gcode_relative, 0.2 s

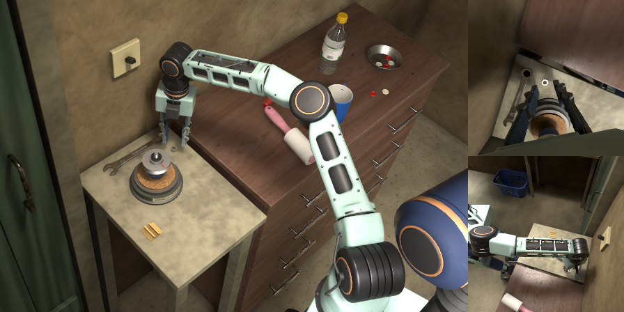R 632 -222 937, -1 1 -100, -92 -39 0, 38. Camera 82 629 2141, 25 -58 -78, -86 -51 10

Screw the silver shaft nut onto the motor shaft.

G91 G1 X2.0 Y-0.7 Z-14.1 A0.0 B0.0 C0.0 S34.2
